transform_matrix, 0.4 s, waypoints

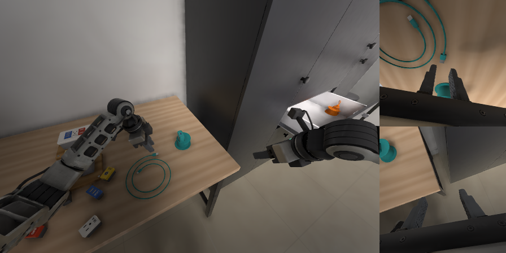R 414 -217 270, 48 22 -85, 42 -91 0, 64. L 469 209 185, 10 -24 -97, 95 30 2, 26. Base. Head 6 42. Camera 123 8 625, 74 7 -67, 10 -100 0
right matrix: 0.768 0.423 0.481 0.414 0.360 -0.906 0.222 -0.217 0.530 0.003 -0.848 0.270; gripper: 0.064
left matrix: -0.283 0.954 0.099 0.469 0.923 0.299 -0.241 0.209 -0.260 0.023 -0.965 0.185; gripper: 0.026
base: 0.000 0.000 0.000
head: 0.098 0.733

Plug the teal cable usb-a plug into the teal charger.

right matrix: 0.768 0.423 0.481 0.414 0.360 -0.906 0.222 -0.217 0.529 0.002 -0.848 0.270
left matrix: -0.319 0.943 0.093 0.470 0.911 0.333 -0.245 0.208 -0.262 0.006 -0.965 0.182
head: 0.097 0.733
